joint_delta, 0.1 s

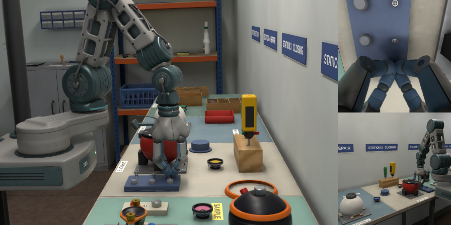R joints -54 70 11 141 0 27 -61, 399 65 40, 0 0 -100, 70 71 0, 4, tips 0 -11 157, 12 0 157, 0 12 157, -12 0 157. Torso joints 578. Base. Camera 508 -1192 467, -8 98 -20, 100 8 -4

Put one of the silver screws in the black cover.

R462547500473500527491496t500505497i492500495m500492496r509500495 T501 B500500500
